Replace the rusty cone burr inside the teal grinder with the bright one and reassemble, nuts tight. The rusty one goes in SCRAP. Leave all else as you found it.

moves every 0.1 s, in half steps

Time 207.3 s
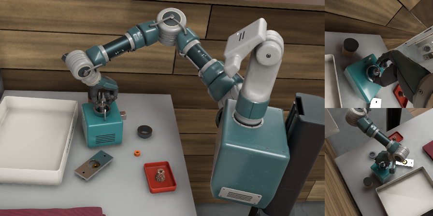C537 R466698521499600500570501571036t516521625i524574626m507572625r490540566l479539560e520628533

R504438496t500509499i500497499m500495499r500500499l500500499e510472493
R513446490t499501500i500498500m500499500r499500500l500501500
R526462481t500505499i500495499m500497499l500500499
R546482467500498500500t500497500i500499500m500501500r500500501l500500501
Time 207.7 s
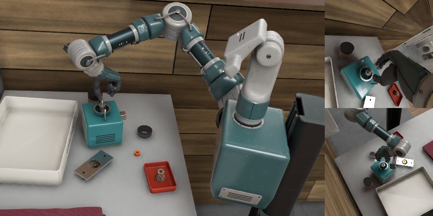C537 R469688518499600500570501571027t515526624i524569625m507569625r490540566l479539559e523623533

R568498455500496500500
R586518443
R595542434500498500500e518502516
R592566434499498499500e504512510
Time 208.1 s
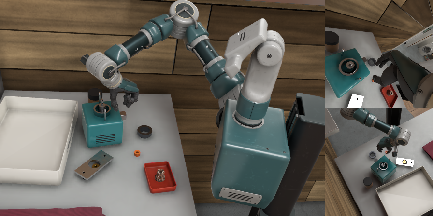C537 R486694508499600500569501573032t515523624i524571625m507570625r490540567l478539560e528622537

R586584440500496497500e491522505
R575596451e477534499
R558598462
R537592473
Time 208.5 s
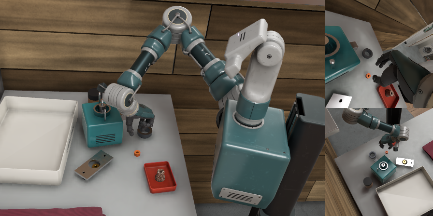C537 R499713499500600501567500574032t515523624i524571625m507570625r490540567l478539560e525627537

R522582485
R512566492
R504548496
R503530497l500500499
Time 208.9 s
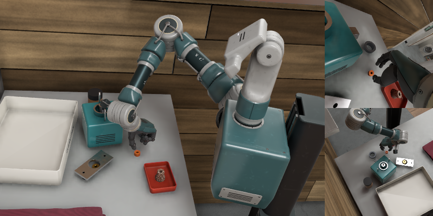C537 R500725498500600500567500574032t515523624i524571625m507570625r490540567l478539560e520635536

R500514497
R501504499
hold
R501500499
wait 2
R500502497
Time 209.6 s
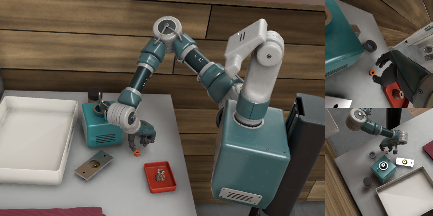C537 R500727498500600500567500574032t515523624i524571625m507570625r490540567l478539559e519636535

R500506497
R499516499e498520507
R500526500e498534510
R501528499e498534510
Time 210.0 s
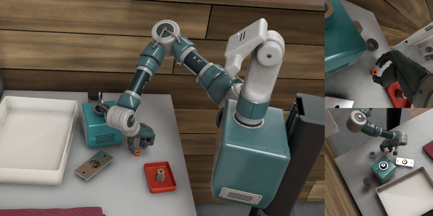C537 R500731498500600500567500574032t515523624i524571625m507570625r490540567l478539559e518640536

R503524497t500501500i500498500m500498500
R502514496t500504500i500495500m500496500
R501508499
Ri500495500m500496500
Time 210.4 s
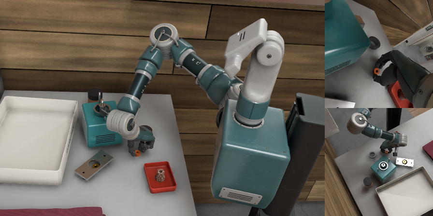C537 R500734498500600500567500574025t515527624i524566625m507566625r490540567l478539559e517643536

Rt500503500i500495500m500496500
Ri500495500m500496500
Rt500503500i500495500m500496500
Rt499503500i500495500m500496500
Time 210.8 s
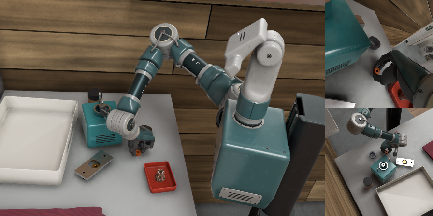C537 R500734498500600500567500574018t515528624i524561626m507562625r490540567l478539559e518643536

Rt499499500i500499500m500495500
Rt500503499i500498499m500499499r500500499
Rt501512497i499495498m499497498r500500497l501500498
Rt502519495i498492497m499495497
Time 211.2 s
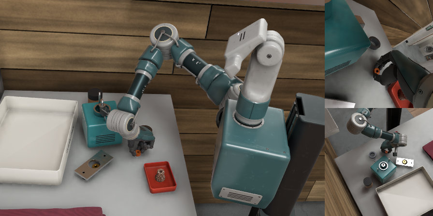C537 R500734498500600500567500574016t515529624i524559625m506561625r490540565l478539559e518643536

Rt502514496i499494498r500500497l501501497
Ri499492498m500494498r500500497
Rt502513496r500500497l501501498
R500498497i498491497m500493497r500500497l500500498
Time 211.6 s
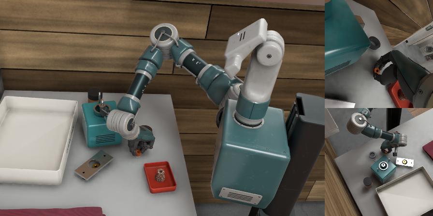C537 R500734498500600500567500574014t516530624i524559626m506561625r490540561l479540555e518643536

R500492497t501514496r500500497l500500498
R501482499l500500498
R503468497t501515496r500501497l500501498
R501454499t501516495l500501498
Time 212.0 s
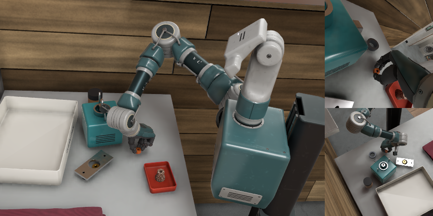C537 R500729498500600500567500574014t515530624i524559625m506560625r490540558l479541553e519641537

R499440499m500493497l500501498
R496430501t502517495i498491497r500501499
R487422507l500501499
R476418515e528458506
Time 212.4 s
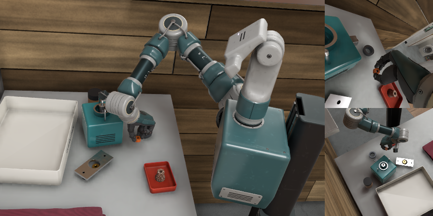C537 R499717499500600500567500574014t515530624i524559625m506560625r490541557l478541551e523635538

R460416524t502518495m499492497r499501499e525460503
R447418531500502500500t502519494i498490496e521464502
R435420539r499502499
R428422546501502501500
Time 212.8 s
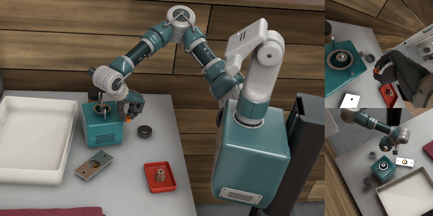C537 R487698506500600499568500573014t515531624i523559625m505560625r490543556l478542551e527627539

R427430548501502501500e499478487
R428440546501504501500e492466474
R434456541e485472473
R441472537e481488477
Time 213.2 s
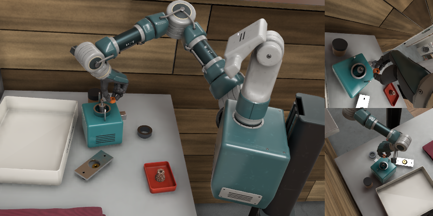C537 R473687515500600499570500572014t515531624i523559625m505560625r489543556l478542551e526622535

R453490531
R464504523501502501500
R477512514
R489516505
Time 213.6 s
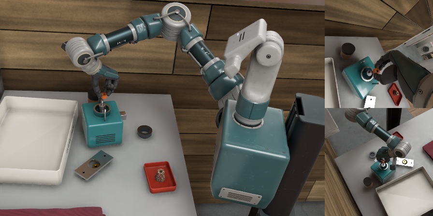C537 R466688520500600499570500571014t515531624i523559625m505560625r489543556l478542551e523623532

R496516501
R500512500
R501508499
R503504497
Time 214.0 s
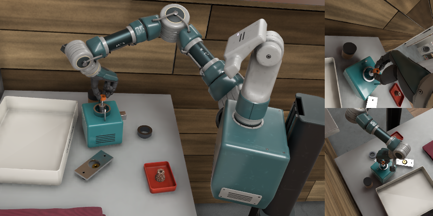C537 R466690521500600500570500571014t515531624i523559625m505560625r489543556l478542551e522624532

hold
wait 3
R500500497
R500504497
R501508499
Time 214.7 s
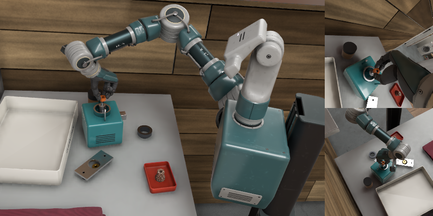C537 R466691520500600500570501571014t515531624i523559625m505560625r489543556l478542551e522625532

R503510497
R503510497
R503512497
hold
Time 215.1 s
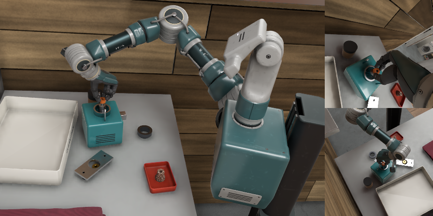C537 R466694520500600500570501571014t515531624i523559625m505560625r489543556l478542551e521626533

R504502499
hold
hold
R501502499
R501506499
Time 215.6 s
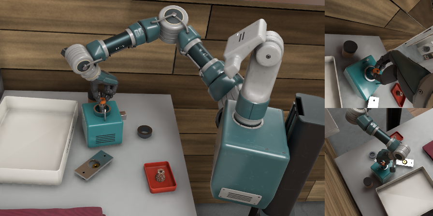C537 R466694520499600500570501571014t515530624i523559625m505560625r489543556l478542551e521626533

R503512497
R503516497
R503516497
R504514499
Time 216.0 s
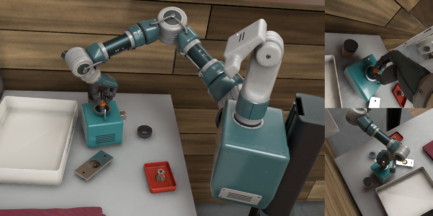C537 R466696520499600500570501571014t515530624i523559625m505560625r489543556l478542551e521627533

R504508499
Rt500514496i499492498m500494498
R503506497t500505499i500498500m500498500
Rt500499500i500501500m500501500
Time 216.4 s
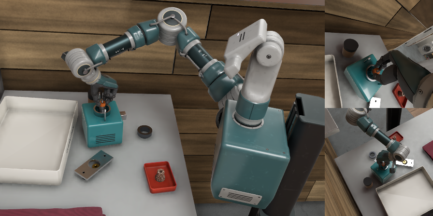C537 R466697521499600500570501571015t515529624i524559626m505560625r489543556l478542551e521627533

Ri500502500m500502500
Rt500499500i499502500m500503500
Rt500499500i500503500m500503500
Rt500495500i500507500m500507500r500499501l500499501
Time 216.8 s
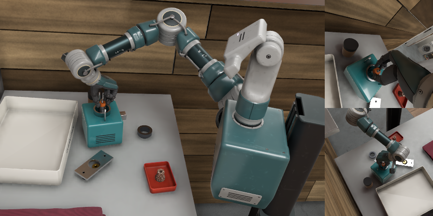C537 R466698521500600500570500571021t515527624i523562625m505563625r489543556l478542551e520628533

Rt500494500i500507500r500499502l500500503
Rt500496500m501505500r500498506l500499504
Rt500501500i500503500r500499504l501498506
R501496499t500502500r500499507
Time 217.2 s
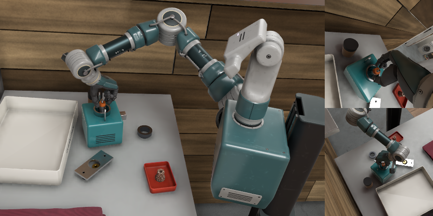C537 R466698521500600500570500571030t515523624i523569626m506569625r490541561l478540556e520628533

R501490499l501499502
R501476499t500495500i500505500m500506500r500499503l500500502
R502460496t500489500i500511500m500511500r500500502
R509456497500502500500t500485500i500515500m500516500
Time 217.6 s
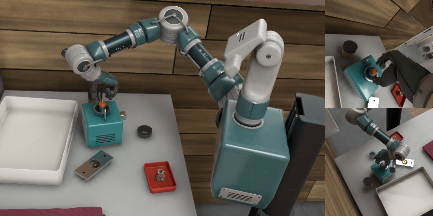C537 R466693520499600500570501571045t515517625i523577626m506577625r490540566l478540559e521626533

R520462500500504500500t500485500i500515500m500515500r500500501l501500501
R544478505500510500500m500509500e531484518
R573498507500518500500l501499501
R600526510501526499500
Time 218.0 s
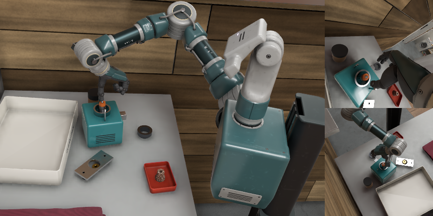C537 R476690522499600500576501565069t515505625i523589626m507588625r490540566l479539560e528623537

R619554511501530499500
R621580511501530499500
R614598510499528499500e565550554
R595602507499524499500e549550539
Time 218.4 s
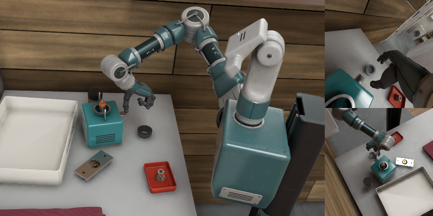C537 R499707525499600500588501548069t515505625i523589626m507588625r490540566l479539560e541631548

R569594506499518499500e532548528
R542578501500510500500e518552522
R523558501e504546513
R510536499500502500500
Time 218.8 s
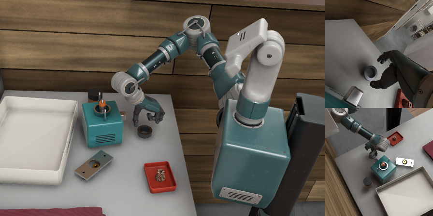C537 R506722526499600500590500543069t515505625i523589626m507588625r490540566l479539560e545640553

R501518499
R500508497
hold
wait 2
R500502500
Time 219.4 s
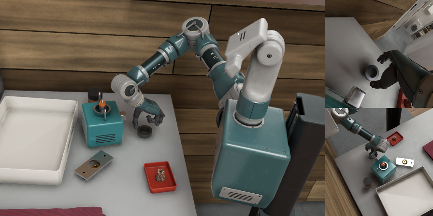C537 R506724526500600500591500542069t515505625i523589626m507588625r490540566l479539560e545641553

R499508501
R499520501e496520501
R500530500t500503500i500498500m500497500e498528504
R501532499t500505500i500496500m500495500e498526504
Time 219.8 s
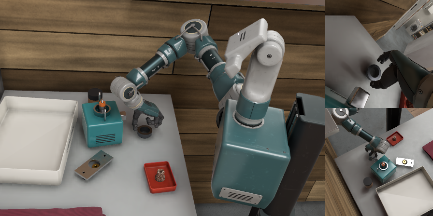C537 R506728526500600500591500542068t515505625i523589626m507588625r490540566l479539560e544644553

R503526497m500495500
R502518496t500504500i500496500m500495500
Rt500499500i500496500m500495500
R501502499i500496500m500495500
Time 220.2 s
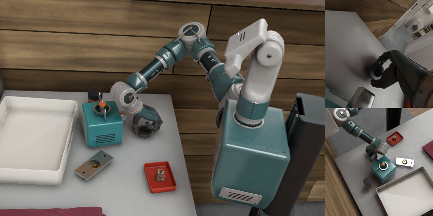C537 R506732526500600500591500542058t515509625i523583626m506581625r490540566l479539560e543647553

Ri500495500m500495500
Ri500495500m500495500
Ri500495500m499500500
Ri500495500m500501500
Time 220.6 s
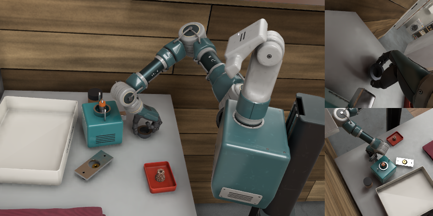C537 R506732526500600500591500542055t515507625i523578626m506577625r490540566l479539560e543647553

Ri500495500
Rt500505500i500498500m500497500r500500499l500500499
Rt501515499i500494499m500493499r500500497l500500498
Rt501524498i499491498m500489498l501500497
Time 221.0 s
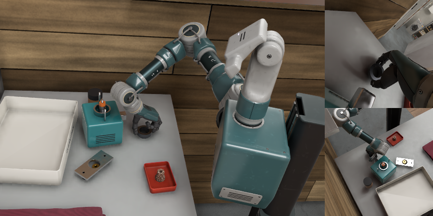C537 R506732526500600500591501542053t515508624i524576626m506576625r490540565l479539559e543647553

Rt501524497i499489497m500490497r500500497
Rt501525496i499486497m500487496r500500497l501501497
Rm500487497r500500497
R501496499r500500497l500500498
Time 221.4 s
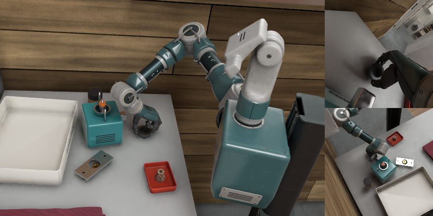C537 R506732526500600500591500542051t515509624i524575625m507575625r490540561l479540555e543647553

R501490499t502525497m499488497r500500497l500500498
R501480499
R502468496i498487498r500501497l500501498
R502454496
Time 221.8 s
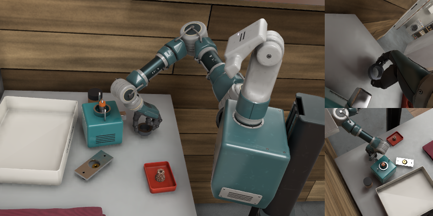C537 R506728526499600500591501542051t515509624i524575625m506575625r490540558l478540553e544646553

R497438497
R493426498r500501499l500501499
R483420497
R472416494
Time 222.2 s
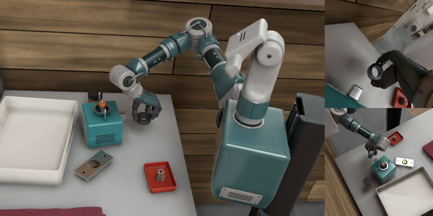C537 R505715526499600500591501542050t515510624i524575626m506574625r490541557l478541552e547642554

R454416492t503525496r500501499l500501499e474462481
R438416490e460456472
R424416487
R415418487e442454456
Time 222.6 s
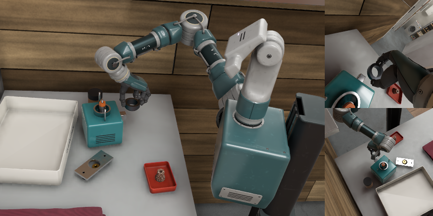C537 R493698525500600500591500542050t516510624i524575626m506574625r490542556l478542551e540634549

R413428487e438446446
R415440487e439446439
R424456487e445460442
R434472488e449478449
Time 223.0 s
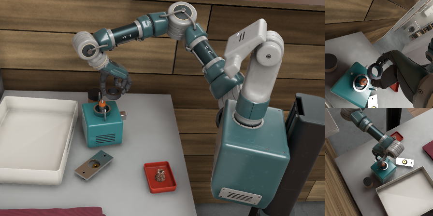C537 R474685522500600499591500542050t516510624i524575626m506574625r490542556l478542551e528624537

R448488492e458494462
R463502493e467504474
R479510495t501525497i498486497r499501500
R489514497
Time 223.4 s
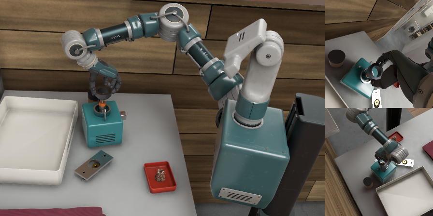C537 R467686521500600499591500542050t516510624i524575626m506574625r490543556l478542551e521623531

R497514497
R500512497
R502508496
hold
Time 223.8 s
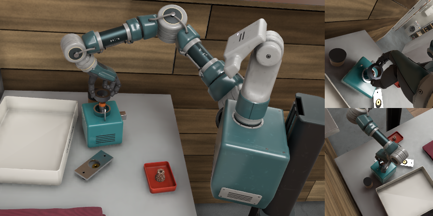C537 R467689521500600500591501542050t516510625i524575626m506574625r489543556l478542551e520624531

hold
R503498497
hold
R501498499
Rt500525496
hold
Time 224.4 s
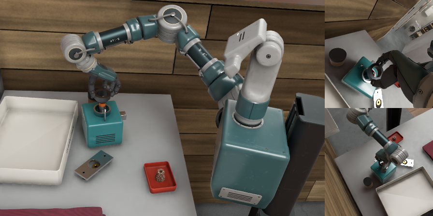C537 R466689521500600500591501542050t515510624i524575626m506574625r489543556l478542551e520625531

hold
R504500496
R506504494
R506514494
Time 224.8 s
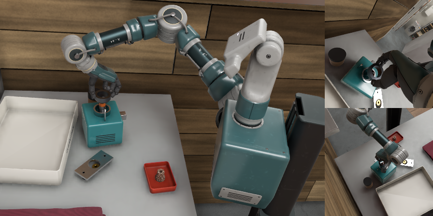C537 R467690521500600500591501542050t514510624i524575626m506574625r489543556l478542551e520625531

R504524496
R503530497
R503532497
R503530497
